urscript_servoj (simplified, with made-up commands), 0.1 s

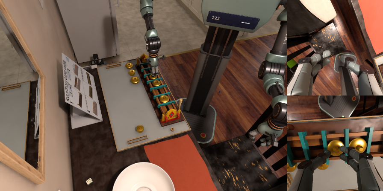R joints -58 55 124 31 -56 -4, 160 -371 878, 3 2 -100, 80 59 4, 21, tips 0 -19 146, 12 20 146, -12 19 146. L joints 21 3 86 2 -108 94, 523 259 967, -1 1 -100, 8 -100 -1, 24, tips 0 21 145, 12 -20 147, -12 -20 146. Torso joints 875. Base. Camera 1083 -114 1800, -60 -21 -77, -33 94 0
right: servoj([-1.0071, 0.9598, 2.1647, 0.5473, -0.9775, -0.0695])
right: rq_move(212)
right: set_thumb([0.000, -0.019, 0.146])
right: set_index([0.012, 0.020, 0.146])
right: set_middle([-0.012, 0.019, 0.146])
left: servoj([0.3675, 0.0516, 1.5066, 0.0371, -1.8798, 1.6482])
left: rq_move(207)
left: set_thumb([0.000, 0.021, 0.145])
left: set_index([0.012, -0.020, 0.147])
left: set_middle([-0.012, -0.020, 0.146])
set_torso([0.875])
set_base([0.000, 0.000, 0.0000])

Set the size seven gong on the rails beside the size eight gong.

right: servoj([-1.0257, 1.0500, 2.2036, 0.5644, -0.9681, 0.0238])
right: rq_move(211)
right: set_thumb([0.000, -0.020, 0.146])
right: set_index([0.012, 0.019, 0.146])
left: rq_move(206)
left: set_thumb([0.000, 0.021, 0.146])
left: set_index([0.012, -0.020, 0.146])
left: set_middle([-0.012, -0.019, 0.147])
set_base([0.000, 0.000, 0.0002])
